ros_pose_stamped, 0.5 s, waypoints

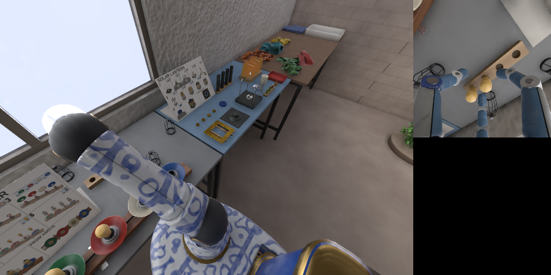R 606 48 974, 1 -1 -100, 96 28 0, 60, tips 0 -38 146, 32 19 146, -33 19 147. Base. Camera -12 90 1602, 40 -51 -76, -78 -62 0
pose: {position: {x: 0.6057, y: 0.0478, z: 0.9737}, orientation: {x: 0.598, y: 0.801, z: -0.002, w: 0.005}}
gripper: {position: 0.0598}
thumb: {thumb_x: 0.0000, thumb_y: -0.0379, thumb_z: 0.1465}
index: {index_x: 0.0325, index_y: 0.0190, index_z: 0.1463}
middle: {middle_x: -0.0328, middle_y: 0.0193, middle_z: 0.1467}
base: {forward: 0.0000, left: 0.0000, turn_left: 0.000}

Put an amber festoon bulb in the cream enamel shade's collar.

pose: {position: {x: 0.6613, y: 0.0109, z: 0.9473}, orientation: {x: 0.389, y: 0.921, z: -0.002, w: 0.005}}
gripper: {position: 0.0602}
thumb: {thumb_x: 0.0000, thumb_y: -0.0385, thumb_z: 0.1467}
index: {index_x: 0.0326, index_y: 0.0191, index_z: 0.1462}
middle: {middle_x: -0.0326, middle_y: 0.0193, middle_z: 0.1461}
base: {forward: 0.0000, left: -0.0001, turn_left: 0.000}
